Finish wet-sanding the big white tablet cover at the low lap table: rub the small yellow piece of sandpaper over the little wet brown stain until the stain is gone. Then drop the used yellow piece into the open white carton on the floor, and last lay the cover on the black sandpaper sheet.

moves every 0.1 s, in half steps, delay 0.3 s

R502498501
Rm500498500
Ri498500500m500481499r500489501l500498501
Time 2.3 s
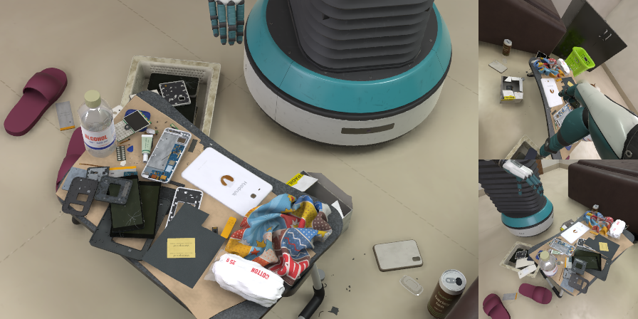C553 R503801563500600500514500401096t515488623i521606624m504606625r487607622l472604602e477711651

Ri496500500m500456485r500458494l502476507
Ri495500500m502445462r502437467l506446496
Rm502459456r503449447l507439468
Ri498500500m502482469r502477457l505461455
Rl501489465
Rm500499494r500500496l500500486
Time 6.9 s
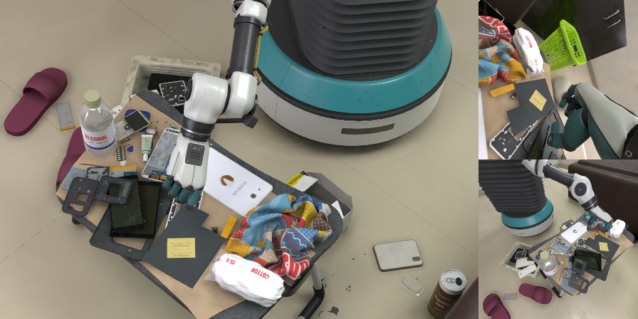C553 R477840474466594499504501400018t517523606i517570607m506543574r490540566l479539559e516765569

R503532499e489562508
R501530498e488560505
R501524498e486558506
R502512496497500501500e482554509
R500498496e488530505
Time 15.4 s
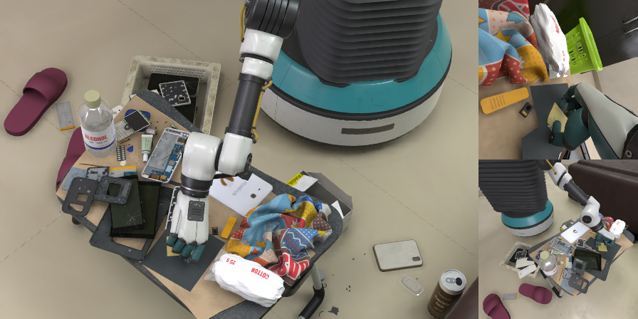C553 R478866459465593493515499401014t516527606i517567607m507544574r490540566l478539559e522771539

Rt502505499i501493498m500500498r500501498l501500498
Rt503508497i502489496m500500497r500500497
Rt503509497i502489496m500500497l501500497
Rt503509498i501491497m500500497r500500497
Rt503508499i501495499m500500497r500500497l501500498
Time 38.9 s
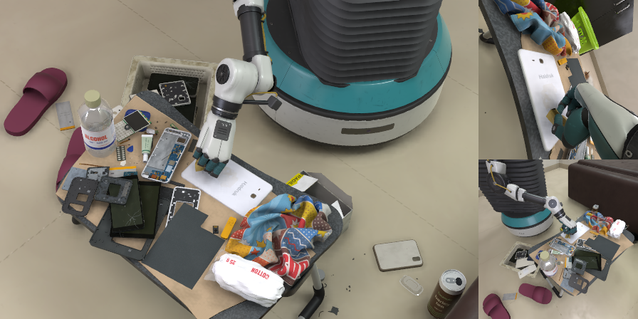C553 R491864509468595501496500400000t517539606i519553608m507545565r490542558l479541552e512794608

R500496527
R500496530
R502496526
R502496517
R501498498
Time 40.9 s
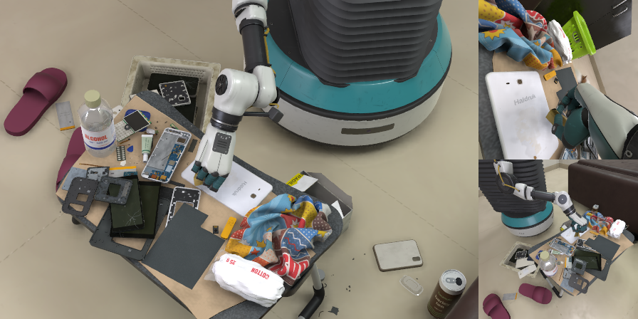C553 R491857496468595501496500400000t517539606i519553608m507545565r490542558l479541552e513794598

R489508591i501496498
R491508583i501497498
R495516563i501496498r500500499
R498524539i500497498
R501522516
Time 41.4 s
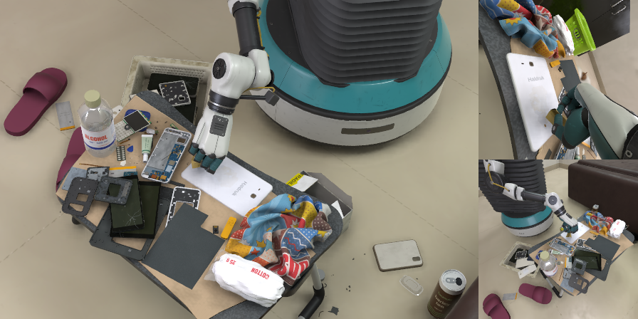C553 R489859513468595501496500400000t517539606i519553608m507545565r490542558l479541552e507790614

R500514500
R499504488
R499498484r500500501
R501496480
R501496480
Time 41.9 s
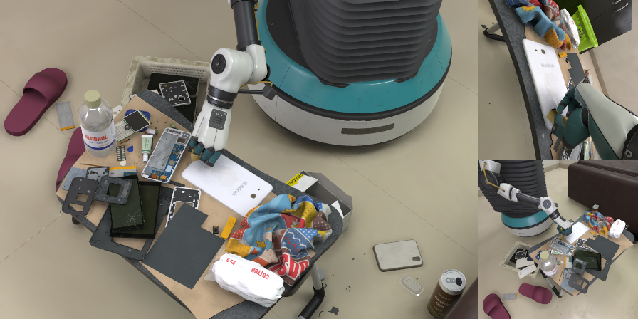C553 R488864517468595501496500400000t517539606i519553607m507545565r490542557l479541552e508790616

R500496478
R500496478
R503496477
R504496475
R505496473
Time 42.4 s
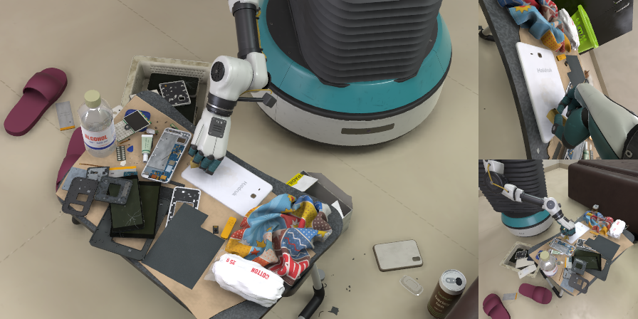C553 R488864511468595501496500400000t517539606i519553607m507545565r490542558l479541552e510792610

R504496475
R503490472
R503480468
R501466464
R500456466
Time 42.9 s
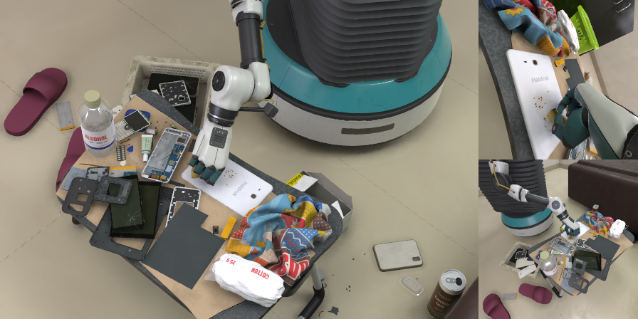C553 R489864504468595501496500400000t517539606i519553607m507545565r490542558l479541552e512794604

R500468478
R499486493
hold
hold
R536508492
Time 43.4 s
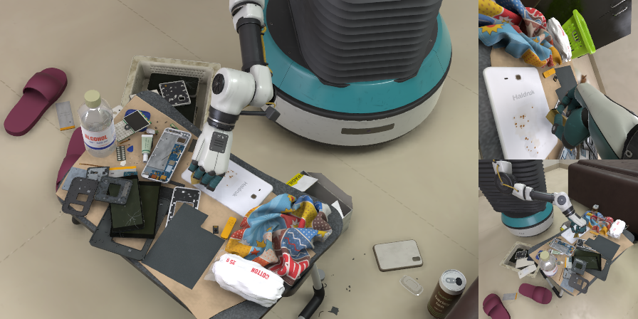C553 R489858497468595501496500400000t517539606i519553607m507545565r490542558l479541552e511794599

R566520487
R559526495
R532526508
R516518522
R508506531
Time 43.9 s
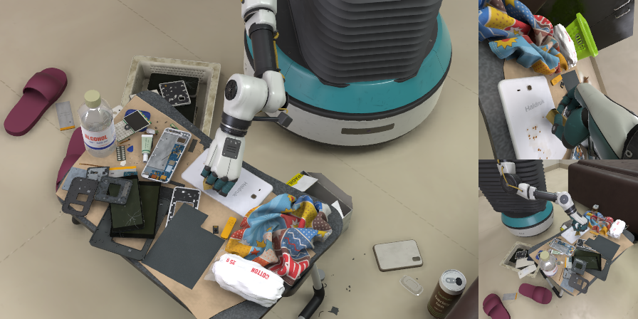C553 R498861495468595501496500400000t517539606i519553607m507545565r490542558l479541552e521797596

R505496534
R504496536
R505496534
R507498535
R507498535
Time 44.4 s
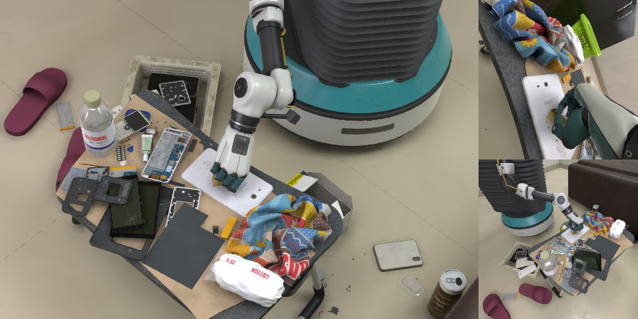C553 R501864503468595501496500400000t517539606i519553607m507545565r490542558l479541552e522797603

R505496530
R503496515
R503496499
R500496482
R499496472
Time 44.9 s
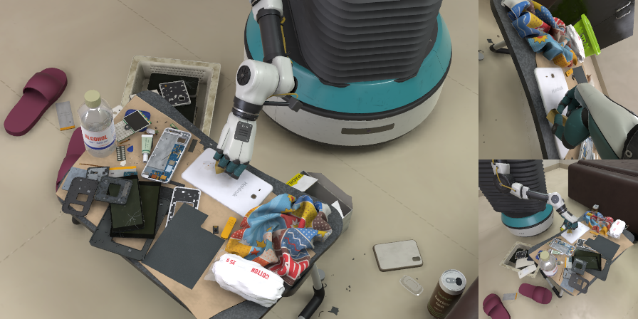C553 R502864510468595501496500400000t517539606i519553607m507545565r490542558l479541552e521796611

R499496468
R498496470
R497496485
R495496506
R495496522
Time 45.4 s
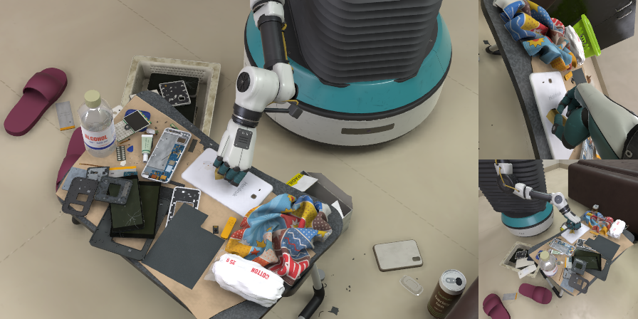C553 R502864503468595501495500400000t517539606i519553607m507545565r490542558l479541552e522797604

R495496531
R496496534
R495496531
R495496518
R494498503
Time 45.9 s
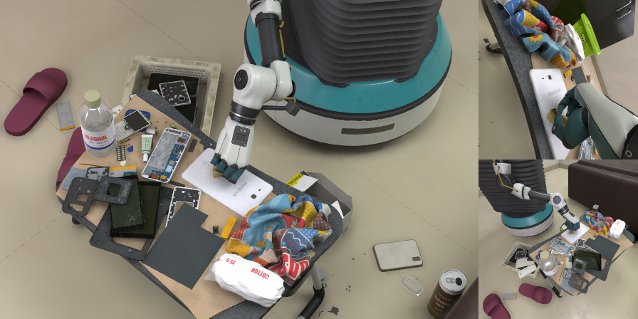C553 R501864509468595501496500400000t517539606i519553607m507545565r490542558l479541552e520796609

R494498486
R494496472
R495494466
R495496470
R494496486
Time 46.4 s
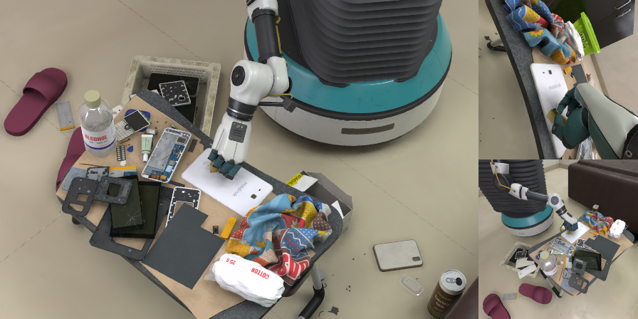C553 R499864508468595501496500400000t517539606i519553607m507545565r490542558l479541552e519796608

R494496499
R495496504
hold
hold
hold
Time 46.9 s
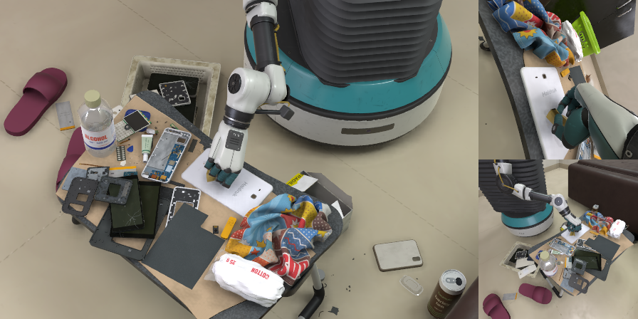C553 R497864504468595501496500400000t517539606i519553607m507545565r490542558l479541552e518796604

R497496514
R492496528
R490496533
R490496533
R490498533
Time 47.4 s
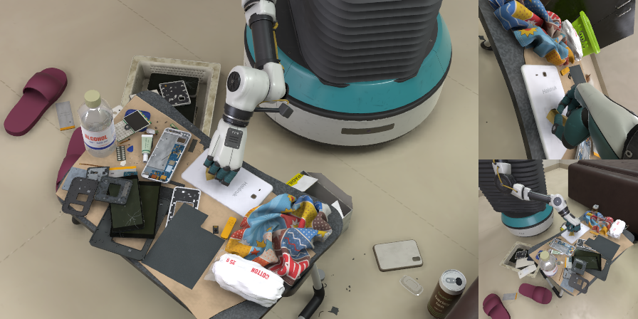C553 R496864507468595501496500400000t517539606i519553607m507545565r490542558l479541552e517795607

R491496529
R491496518
R491496504
R493496487
R498498474
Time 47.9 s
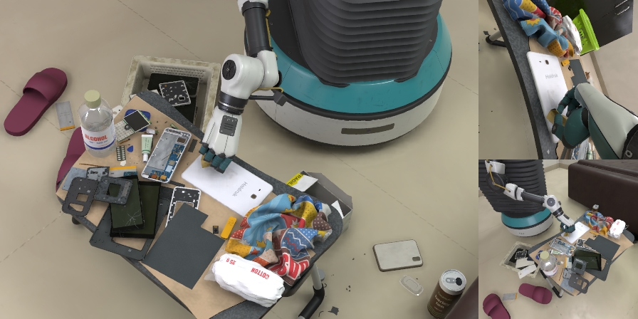C553 R494864514468595501496500400000t517539606i519553607m507545565r490542558l479541552e513793614

R497496467
R498496470
R496496482
R495496497
R494496515
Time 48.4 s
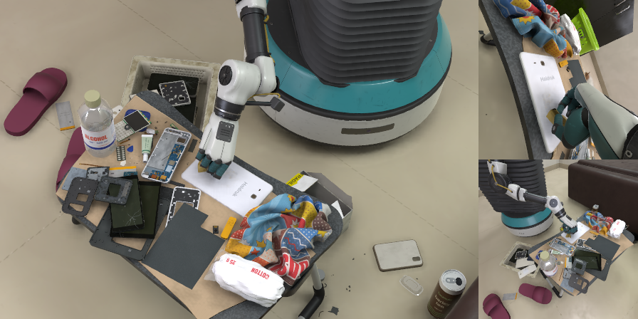C553 R492864508468595501496500400000t517539606i519553607m507545565r490542558l479541552e513794608

R494496529
R494496533
R494496533
R494496529
R495498522
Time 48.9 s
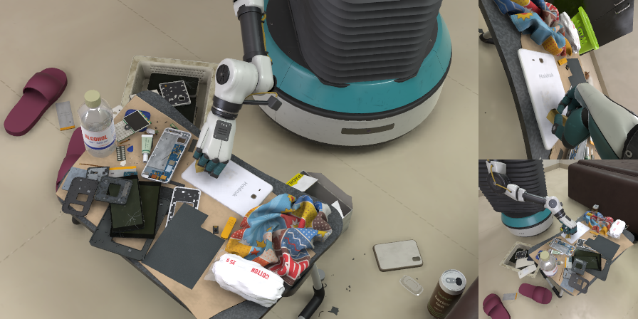C553 R491864512468595501496500400000t517539606i519553607m507545565r490542558l479541552e511793611

R496498500
R498496478
R499496468
R499496468
R498494465
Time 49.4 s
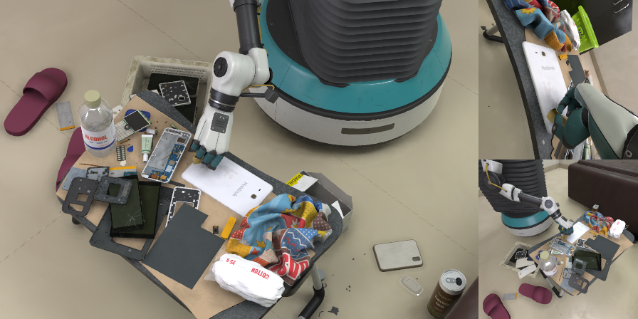C553 R489864514468595501496500400000t517539606i519553607m507545565r490542558l479541552e510792613

R498494465
R500490466
R501482464
R501466462
R502456465
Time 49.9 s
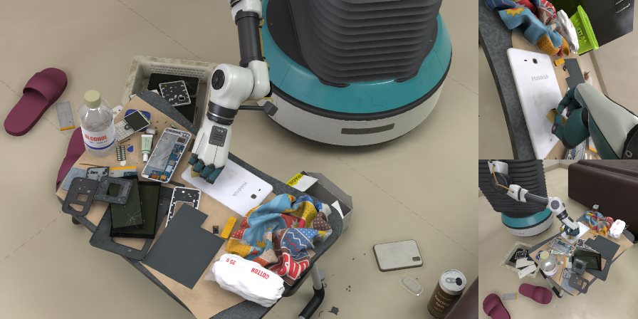C553 R489864505468595502496500400000t517539606i519553607m507545565r490542558l479541552e512794604

R503468477
R500486491
hold
hold
R498500542
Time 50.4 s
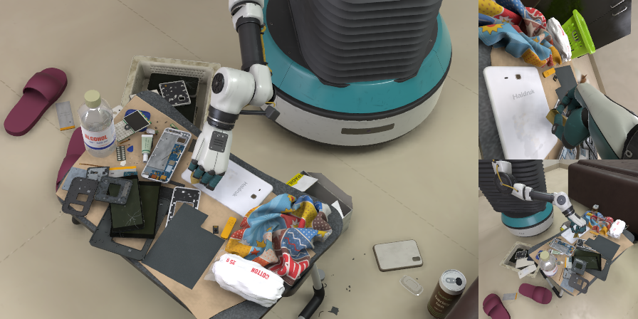C553 R489857497468595502496500400000t517539606i519553607m507545565r490542558l479541552e511794599

R495504583
R492508602i501496498
R491508590t501505498m500500499r500500499
R495518565t501506497i501495497r500501498l500501499
R499526536t501505498i500495498m500500498
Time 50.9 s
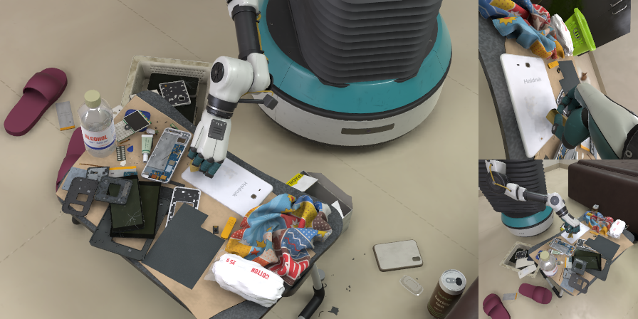C553 R488859511468595501496500400000t517539606i519553607m507545565r490542558l479541552e507790612

R501520507t501504498i500496498
R500510491t501503498m499500500
R500500482i501497498m500500501r500499501l500500501
R501498480m500500502
R501496476
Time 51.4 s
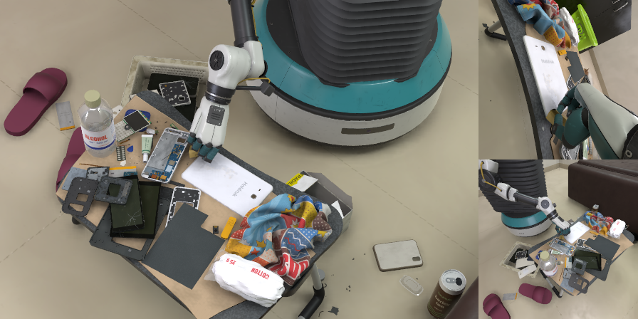C553 R487864519468595501496500400000t517539606i519553608m506545563r490543557l478542551e506789618

R502496474
R503496472l501499500
R504494471
R506488467
R507482465
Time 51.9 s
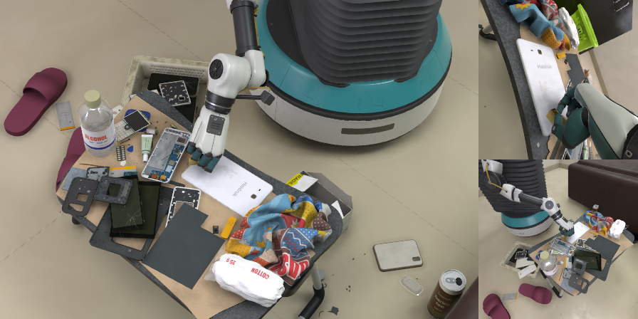C553 R488864513468595501496500400000t517539606i520553607m506545565r490542558l478541552e509792612

R508466463
R507456465
R505468478
hold
hold
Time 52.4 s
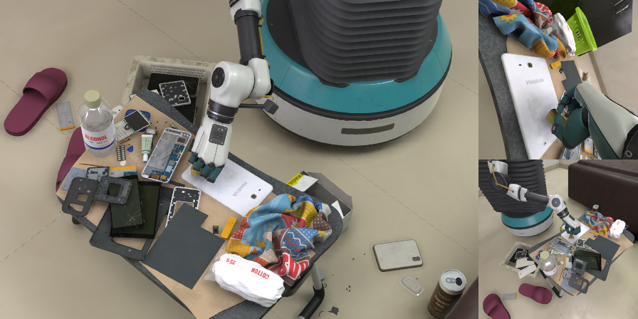C553 R489858503468595501495500400000t517539606i520553607m506545565r490542558l479541552e510793604

hold
R537490510498494487500
R578486520495488475500
R592486523493486469500
R594486522492486467500t501505498i500496498
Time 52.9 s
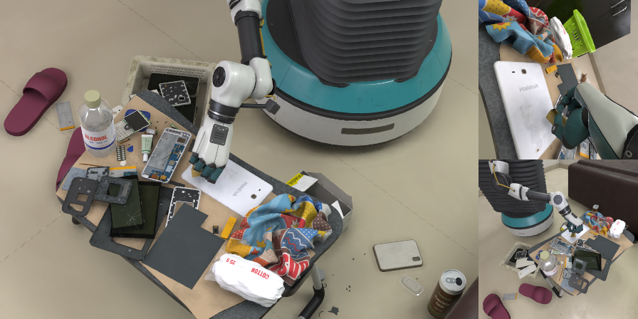C553 R492857503471596500497499400000t517539606i520553607m506545565r490542558l479541552e510793605

R592486523492486467500i500495498m500500499r500501499l500501499
R592486523492486467500t502506497
R594488524494486468500t501507497i501494497m500500498
R593486521494486468500t502508496i502493496r499500499
R593488521492486467500
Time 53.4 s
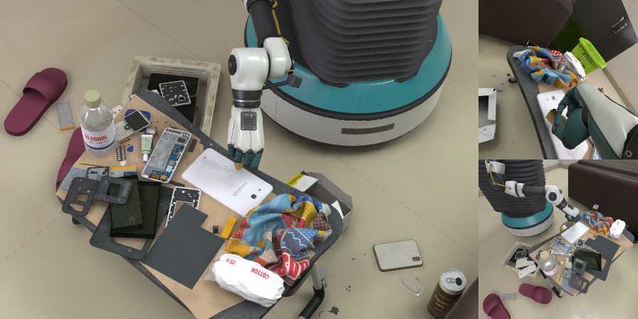C553 R518854508500600492509492401000t517539606i519552608m507545564r490543557l478541552e514793615

R590488522492486467500i501493496
R586494522494486468500
R580504519494486468500
R570526516494488472500
R556548513497490480500
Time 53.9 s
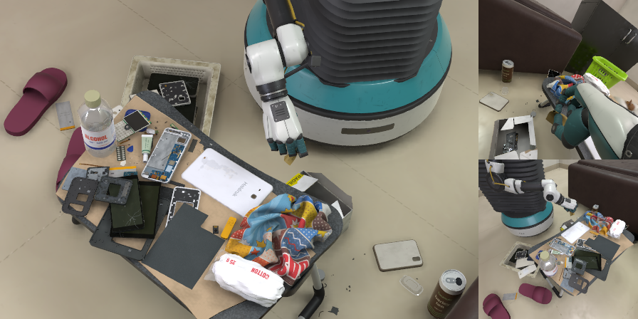C553 R544852513530595488517482403000t517539606i521552607m507545563r490543556l478542551e522794621

R537572508497494489500
R516590504
R506596501
R502596501
R500590500
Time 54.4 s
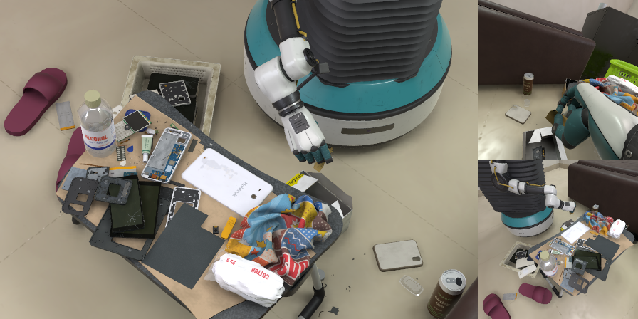C553 R557868516544589487521475405000t517539606i520552607m507545563r490543556l478542551e528797617

R499580502500500500500
R501572503
R501564503
R500546500
R500528500
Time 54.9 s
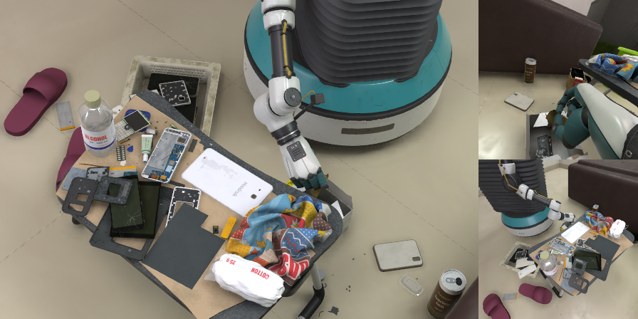C553 R557892516545588487521475405000t517539606i520552607m507545563r490543556l478542551e529799601

R500520500
R499522502t501506497i500495497r500501499
R499522502t501503498i500497498
R500514500m500500501r500500501
Rl500500501
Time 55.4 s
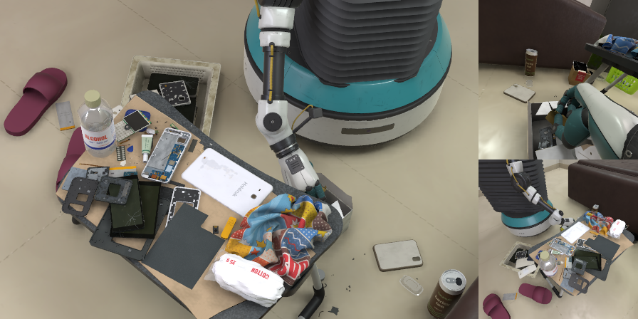C553 R557902516545588487521475405000t517539606i520552607m507545563r490543556l478542551e530798586

Ri500497499m500500502
hold
Rl501499501
Rr500499501
hold
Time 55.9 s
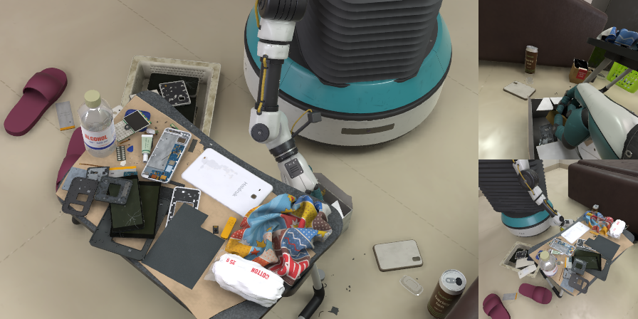C553 R557905516545589487521476405000t517539606i519552607m507545565r490543557l478542552e530796576

R501492498
hold
hold
R501496503
hold
